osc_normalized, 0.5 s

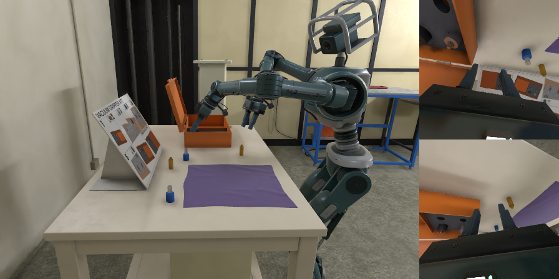R 411 76 111, 28 31 -91, -74 68 0, 41. L 638 199 118, 53 7 -84, -16 99 -2, 49. Base. Camera 279 1324 441, 23 -92 -31, -97 -25 1

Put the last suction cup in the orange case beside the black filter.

[-0.035, 0.481, -0.102, -0.001, -0.002, 0.385, 0.26, -0.139, 0.740, -0.038, -0.016, 0.051, 0.219, 0.16, 0.000, 0.000, 0.000]
